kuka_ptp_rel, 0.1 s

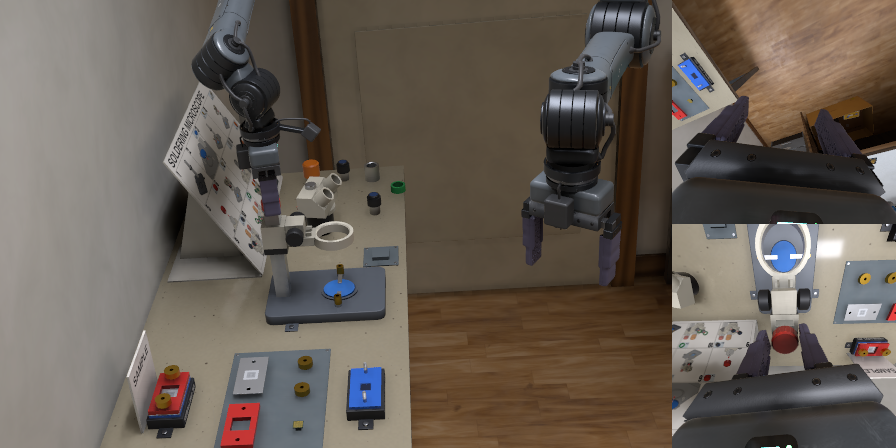R joints 25 36 -51 80 -68 -44 154, 400 -246 215, 0 0 -100, 73 69 0, 42. L joints 10 3 12 88 9 -98 -21, 479 360 314, 0 0 -100, 0 100 0, 94. Torso joints 747. Base. Camera 1498 827 1027, -66 -56 -49, -60 79 -10

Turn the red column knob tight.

R: PTP_REL {A1 1.29, A2 0.75, A3 -2.64, A4 0.40, A5 1.23, A6 1.02, A7 -10.43}
